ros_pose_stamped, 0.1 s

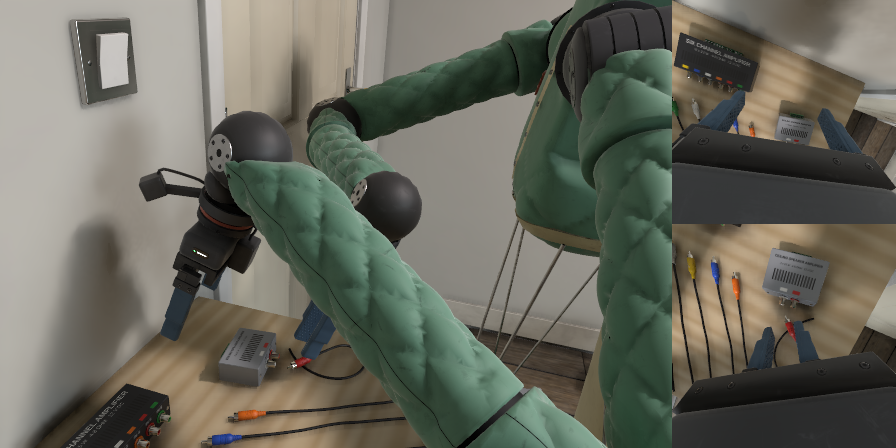R 412 459 49, 37 26 -89, 58 -81 0, 29. L 537 529 121, 36 6 -93, 14 -99 -1, 102. Camera 223 994 473, 26 -88 -41, -95 -31 5
right_pose: {position: {x: 0.4125, y: 0.4589, z: 0.0493}, orientation: {x: -0.926, y: -0.298, z: -0.223, w: 0.071}}
right_gripper: {position: 0.0285}
left_pose: {position: {x: 0.5370, y: 0.5294, z: 0.1213}, orientation: {x: -0.980, y: -0.067, z: -0.185, w: 0.016}}
left_gripper: {position: 0.1022}

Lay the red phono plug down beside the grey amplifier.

right_pose: {position: {x: 0.3990, y: 0.4506, z: 0.0918}, orientation: {x: -0.925, y: -0.297, z: -0.224, w: 0.075}}
left_pose: {position: {x: 0.5369, y: 0.5293, z: 0.1212}, orientation: {x: -0.980, y: -0.067, z: -0.185, w: 0.016}}
